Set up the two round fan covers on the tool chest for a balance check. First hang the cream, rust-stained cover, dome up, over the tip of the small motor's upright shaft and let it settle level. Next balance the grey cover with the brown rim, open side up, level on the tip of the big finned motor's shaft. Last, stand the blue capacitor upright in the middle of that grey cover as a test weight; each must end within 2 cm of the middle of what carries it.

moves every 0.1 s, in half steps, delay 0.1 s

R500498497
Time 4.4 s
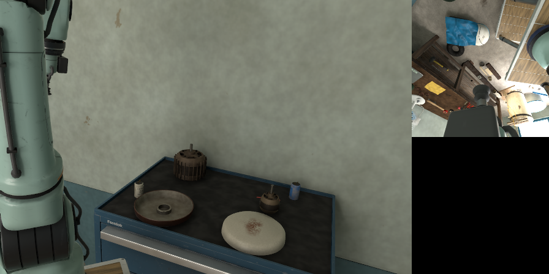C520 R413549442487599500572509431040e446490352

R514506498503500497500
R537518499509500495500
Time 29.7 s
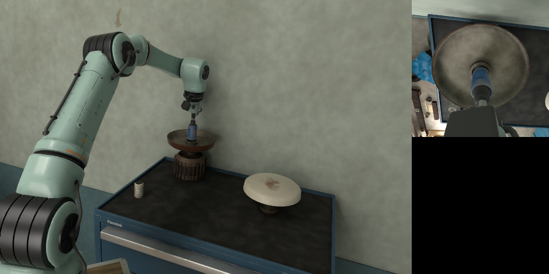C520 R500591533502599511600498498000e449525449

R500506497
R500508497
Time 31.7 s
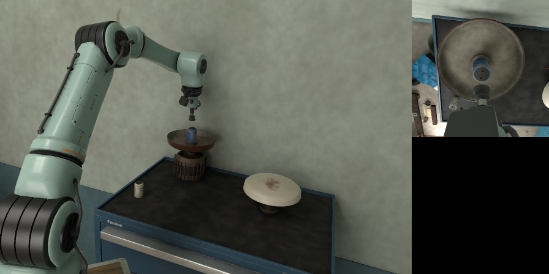C520 R498584529506598518600495498040e446519444

R485468460525500488500
R491482476517500492500
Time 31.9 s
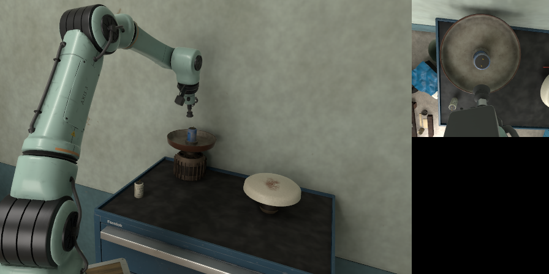C520 R496580524510596527599490497040e442511436

R498492489
hold
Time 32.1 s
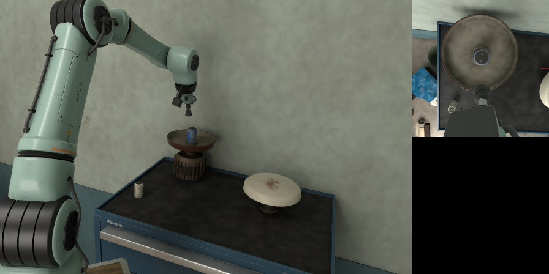C520 R496578522512594532599488496040e440507431

hold
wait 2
R499496496
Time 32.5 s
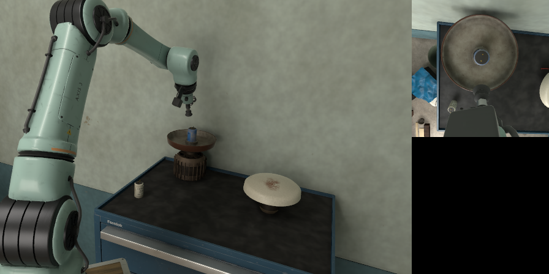C520 R496578522512594532599488496040e440507431

hold
hold
R497498497
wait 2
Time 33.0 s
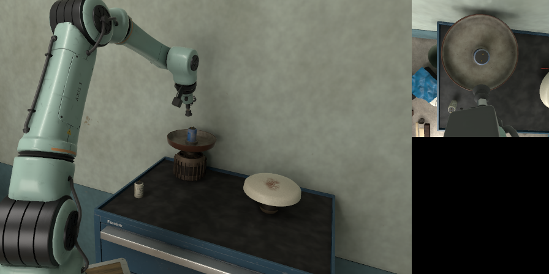C520 R495579522512594532599488496040e440507431

hold
hold
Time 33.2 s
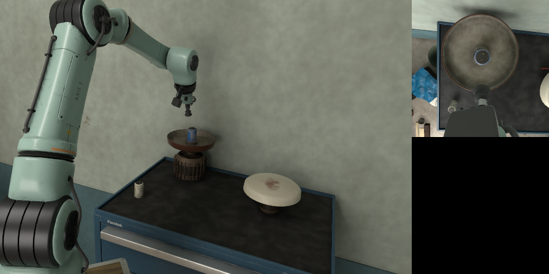C520 R495579522512594532599488496040e440507431

hold
hold
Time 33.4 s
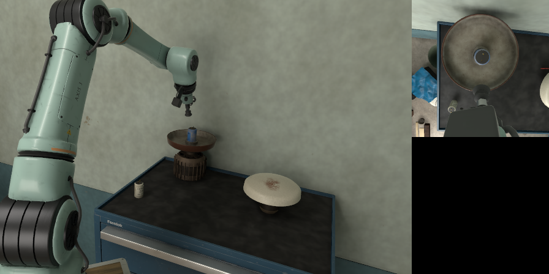C520 R495579522512594532599488496040e440507431

hold
hold
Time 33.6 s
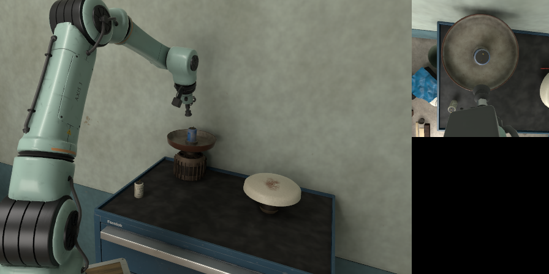C520 R495579522512594532599488496040e440507431

hold
hold
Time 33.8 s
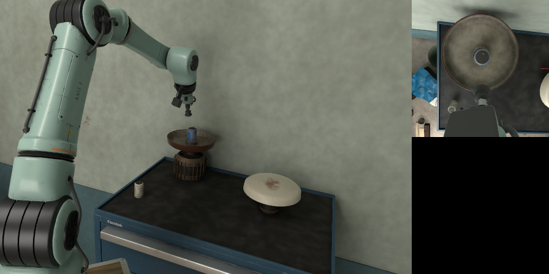C520 R495579522512594532599488496040e440507431

done
